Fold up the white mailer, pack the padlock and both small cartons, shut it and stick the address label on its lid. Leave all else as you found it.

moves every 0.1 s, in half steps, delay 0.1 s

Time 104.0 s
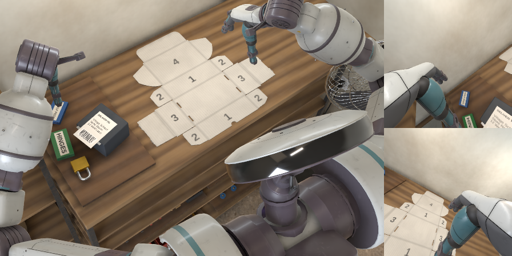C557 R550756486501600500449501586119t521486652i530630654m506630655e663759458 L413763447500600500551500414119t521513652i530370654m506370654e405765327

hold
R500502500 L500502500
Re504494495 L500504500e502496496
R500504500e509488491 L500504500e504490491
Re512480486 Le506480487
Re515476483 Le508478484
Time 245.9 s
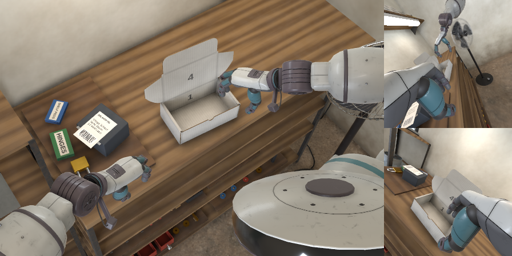C557 R547788455488599507421486560074t521511653i530605654m506605654e683704416 L476791380514597519442524422045t522474653i530410655m506408654e401720253

R380508463497526494500 L434508428500484498500e520486390
R388508464497524494500 L437506436500486500500e522486404
R399512468497520494500 L444508443500488500500e520488420
R411510473497518496500 L459506459500490500500
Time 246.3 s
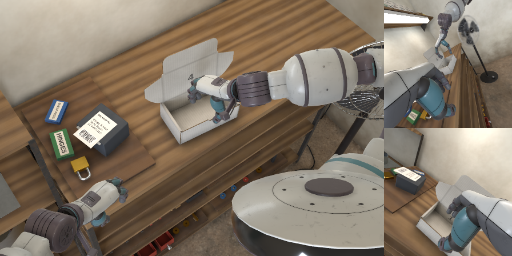C557 R523790448494600506433492574074t521511653i530605654m506605654e658715435 L463792365513597522451526416044t522474653i530410655m506409654e405717229

R426506477498516496500 L471504474500494500500
R455502486 L485500490
R483502494
R500502500500500500500
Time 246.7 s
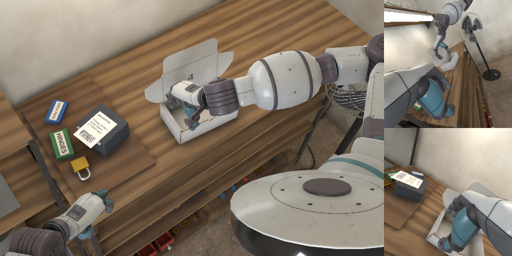C557 R508791443497600504441495581074t522511653i530605654m506605654e639722444 L456793359512597523455526414044t522474653i530410655m506409654e407716220

L504500500500498500500
hold
hold
hold
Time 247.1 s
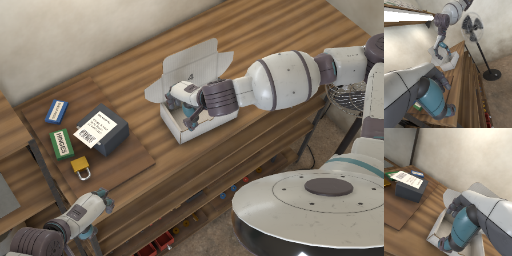C557 R508791443497600504441495581074t522511653i530605654m506605654e638722444 L456793359512597523456526414044t522474653i530410655m506409654e407716220

hold
L500500498
L500500496
hold
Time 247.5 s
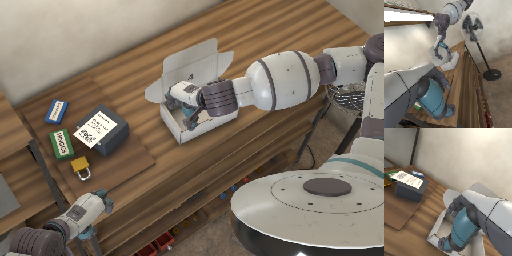C557 R508791443497600504441495581074t522511653i530605654m506605654e638722444 L456793359512597523456526414044t522474653i530410655m506409654e407716220

L500502498
hold
hold
R475500491498484500500t500499500i500501500m500502500
